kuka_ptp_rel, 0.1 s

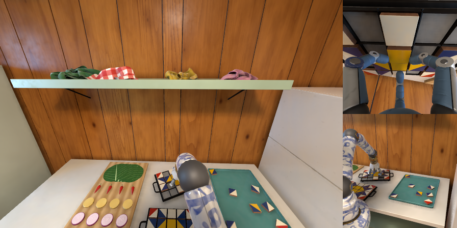R joints -23 49 -17 85 34 27 -97, 678 143 38, 37 13 -92, 7 98 17, 41, tips 0 -34 135, 26 15 134, -18 10 130. Torso joints 504. Base. Camera 33 155 769, 93 3 -35, 4 -100 0

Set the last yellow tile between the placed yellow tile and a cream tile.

GRIP(25.5)
SET_thumb({thumb_x 0.0, thumb_y -1.7, thumb_z 0.7})
SET_index({index_x 1.9, index_y 1.6, index_z 1.3})
